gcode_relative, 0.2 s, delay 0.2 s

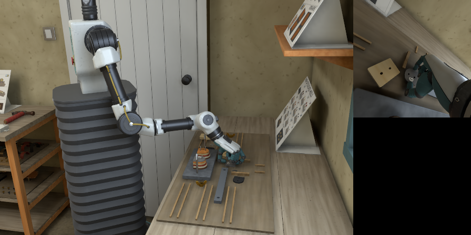R 467 -390 810, 0 0 -100, 80 -60 0, 24, tips 16 20 107, 16 73 108, 6 44 64, -10 41 57, -21 40 52. Base. Camera -143 -1591 1486, 28 90 -32, 95 -31 -4

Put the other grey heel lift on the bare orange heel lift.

G91 G1 X0.2 Y-0.4 Z8.8 A0.1 B0.0 C-1.8 S8.9
M100 (ring) -0.9 1.1 -0.9
